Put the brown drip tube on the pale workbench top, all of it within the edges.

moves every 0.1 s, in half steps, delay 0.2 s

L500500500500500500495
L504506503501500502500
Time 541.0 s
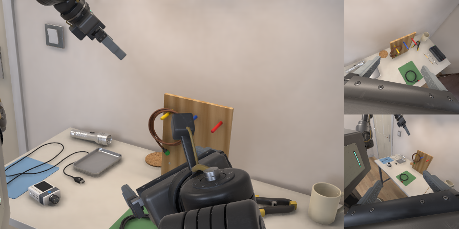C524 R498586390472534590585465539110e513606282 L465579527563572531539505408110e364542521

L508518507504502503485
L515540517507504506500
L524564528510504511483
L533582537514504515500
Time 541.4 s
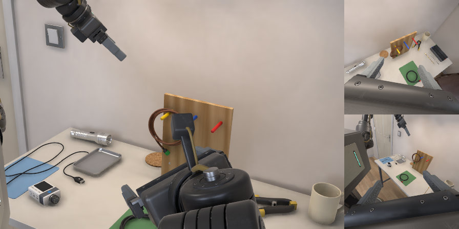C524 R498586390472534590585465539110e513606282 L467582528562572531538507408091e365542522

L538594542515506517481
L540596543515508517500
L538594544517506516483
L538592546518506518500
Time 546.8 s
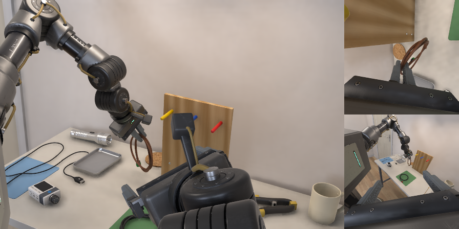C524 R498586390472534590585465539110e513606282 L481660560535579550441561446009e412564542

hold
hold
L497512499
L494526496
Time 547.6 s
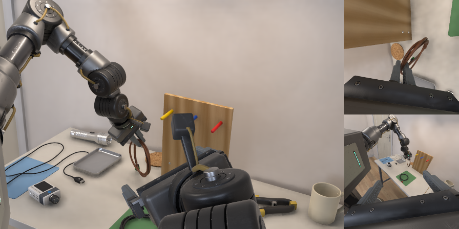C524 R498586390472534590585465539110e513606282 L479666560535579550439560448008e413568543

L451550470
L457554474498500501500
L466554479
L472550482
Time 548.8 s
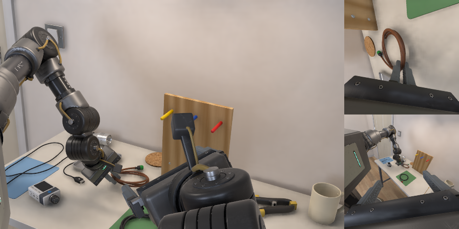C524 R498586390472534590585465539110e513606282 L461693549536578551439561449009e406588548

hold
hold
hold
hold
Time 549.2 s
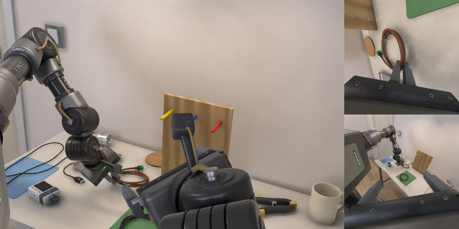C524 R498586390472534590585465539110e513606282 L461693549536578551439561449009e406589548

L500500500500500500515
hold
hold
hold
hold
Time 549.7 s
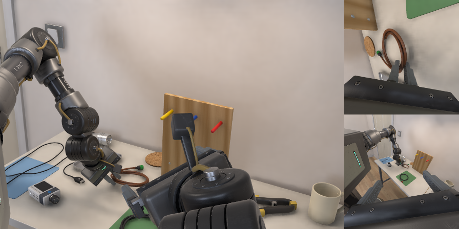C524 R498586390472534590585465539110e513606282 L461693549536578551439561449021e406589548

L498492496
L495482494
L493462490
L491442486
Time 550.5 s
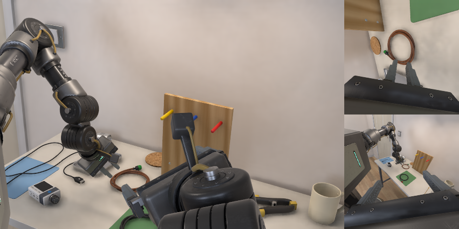C524 R498586390472534590585465539110e513606282 L460681546536579550439561449024e404580547

L499476503
L498490501
hold
hold
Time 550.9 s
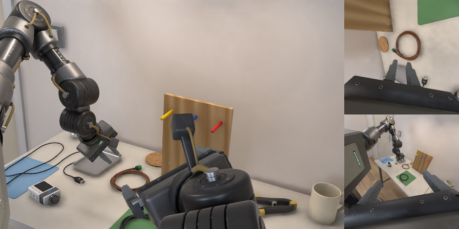C524 R498586390472534590585465539110e513606282 L460671546536579551439561449024e403570544

hold
hold
hold
hold
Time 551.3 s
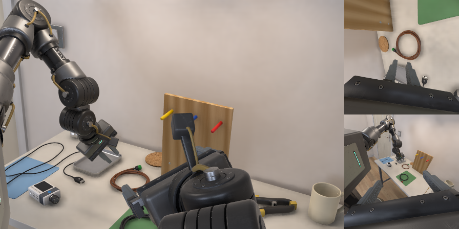C524 R498586390472534590585465539110e513606282 L459670546536579551439561449024e403569544

hold
L500500500
hold
hold
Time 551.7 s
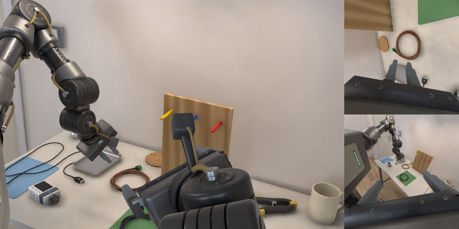C524 R498586390472534590585465539110e513606282 L459670546536579551439561449024e403569544

done
